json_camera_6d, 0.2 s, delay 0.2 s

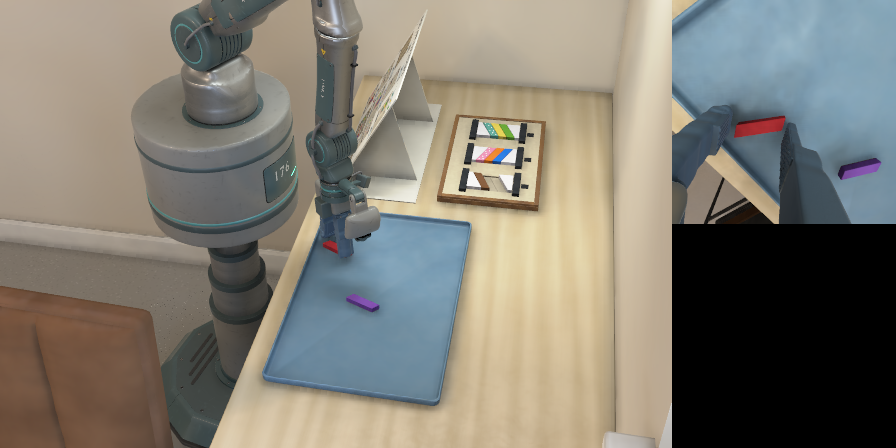R 17 52 1821, 10 83 55, 46 45 -77, 61. Base. Camera 1992, -5 -78 -63
{"arm": {"position": [0.017, 0.052, 1.821], "rotation": [0.884, -0.331, 0.331, 0.456, 0.454, -0.765], "gripper": 0.061}, "base": [0.000, 0.000, 0.000]}

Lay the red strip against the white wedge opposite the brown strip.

{"arm": {"position": [0.018, 0.059, 1.826], "rotation": [0.884, -0.324, 0.336, 0.457, 0.454, -0.765], "gripper": 0.061}, "base": [0.000, 0.000, 0.000]}
